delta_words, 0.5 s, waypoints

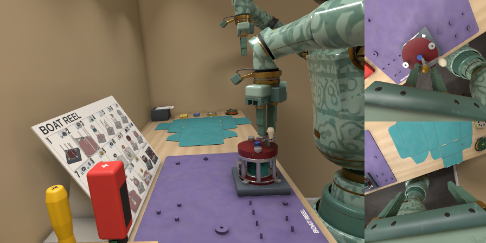R 276 -12 1112, 0 100 0, 19 0 98, 110. L 206 194 613, -1 100 1, 81 0 58, 30. Base. Camera 358, -2 24 97, 100 10 0

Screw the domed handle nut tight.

R right 0 L away 1 tipaway 1 ccw 66 tipright 1 B500500500
